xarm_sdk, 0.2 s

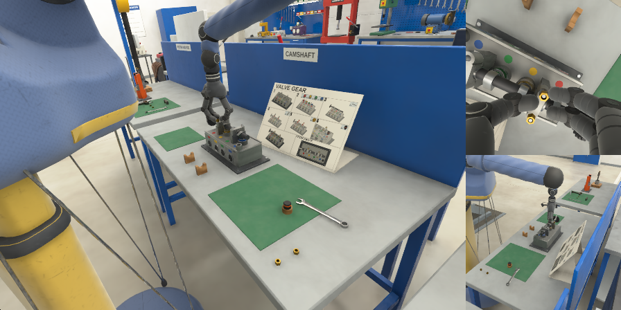R 642 -80 151, 1 0 -100, 10 99 0, 12, tips 0 -18 159, 15 16 160, -15 16 160. Camera -250 -681 539, 75 46 -47, 48 -87 -10
arm.set_servo_cartesian([641.7, -80.5, 151.0, -179.9, 0.4, 174.0])
arm.set_gripper_position(65)
arm.move_thumb(0.0, -18.0, 159.2)
arm.move_index(15.2, 16.4, 160.4)
arm.move_middle(-15.2, 15.8, 159.7)

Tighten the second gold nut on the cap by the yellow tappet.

arm.set_servo_cartesian([641.7, -77.5, 150.7, -180.0, 0.3, 198.5])
arm.set_gripper_position(63)
arm.move_thumb(0.0, -18.7, 159.3)
arm.move_index(15.2, 16.6, 159.9)
arm.move_middle(-15.2, 15.8, 159.2)
